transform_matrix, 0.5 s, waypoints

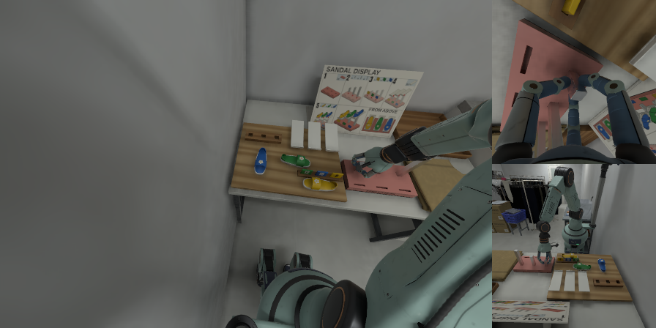R 456 -219 862, 28 0 -96, 96 -1 28, 17, tips 0 -14 145, 15 8 146, -16 8 146. Base. Camera 43 218 1465, 52 7 -85, 13 -99 0
matrix: 0.007 0.960 0.281 0.456 1.000 -0.007 0.001 -0.219 0.003 0.281 -0.960 0.862; gripper: 0.017; thumb: 0.000 -0.014 0.145; index: 0.015 0.008 0.146; middle: -0.016 0.008 0.146
base: 0.000 0.000 0.000

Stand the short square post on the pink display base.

matrix: 0.007 0.959 0.282 0.456 1.000 -0.007 0.001 -0.219 0.003 0.282 -0.959 0.855; gripper: 0.019; thumb: 0.000 -0.017 0.145; index: 0.018 0.009 0.146; middle: -0.018 0.009 0.146
